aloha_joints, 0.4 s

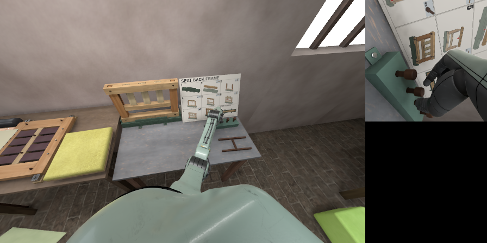R joints 63 33 67 -10 -49 -42, 390 -709 89, -34 -56 -76, 85 -52 -1, 18, tips 20 30 149, 20 82 150, 8 52 89, -13 48 80. Torso joints 668. Base. Head -40 50. Camera 89 -50 833, 49 -41 -77, -64 -77 0
[1.091, 0.580, 1.169, -0.181, -0.848, -0.741, 0.15, 0.020, 0.030, 0.149, 0.020, 0.082, 0.150, 0.008, 0.052, 0.089, -0.013, 0.048, 0.080, 0.668, 0.000, 0.000, 0.000, -0.698, 0.872]

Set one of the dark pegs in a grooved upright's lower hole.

[1.095, 0.578, 1.141, -0.180, -0.815, -0.739, 0.15, 0.020, 0.030, 0.149, 0.020, 0.082, 0.150, 0.008, 0.052, 0.090, -0.013, 0.048, 0.080, 0.668, 0.000, 0.000, 0.000, -0.696, 0.872]
